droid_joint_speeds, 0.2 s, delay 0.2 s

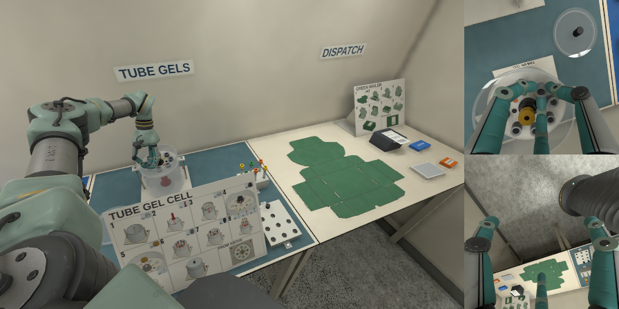R joints 6 115 19 106 -106 132 65, 309 -459 1345, 0 0 -100, 0 100 0, 142, tips 0 -82 147, 71 41 147, -71 41 147. L joints 94 70 -113 58 -113 111 107, 382 622 1030, -29 -9 -95, -89 39 23, 16, tips 0 15 146, 14 -9 146, -14 -9 146. Torso joints 505. Base. Head 33 40. Camera 96 47 1549, 64 41 -65, 54 -84 0

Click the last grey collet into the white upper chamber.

[0.00, 0.00, 0.00, 0.00, 0.00, 0.00, 0.00, 0.00, 0.000, 0.000, 0.000, 0.000, 0.000, 0.000, 0.000, 0.000, 0.000, -0.05, -0.03, 0.01, -0.07, 0.03, -0.03, -0.02, 0.99, 0.000, 0.000, 0.000, 0.000, 0.000, 0.000, 0.000, 0.000, 0.000, 0.000, 0.000, 0.000, 0.00, 0.00, 0.00]
